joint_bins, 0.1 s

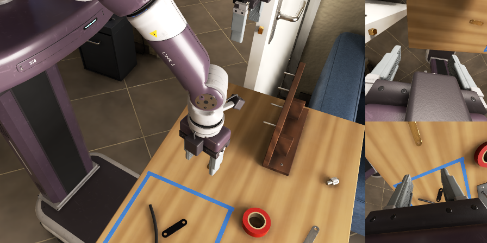R joints -23 57 19 71 1 33 120, 500 -1 100, 0 1 -100, 99 -13 0, 55. L joints 15 26 14 100 0 40 -15, 446 293 270, 0 0 -100, 0 -100 0, 94. Torso joints 836. Base. Camera 674 -374 702, -34 56 -75, 85 53 1

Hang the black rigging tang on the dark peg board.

138 131 117 143 128 121 128 149 128 125 134 124 128 128 128 255 129 128 128 128
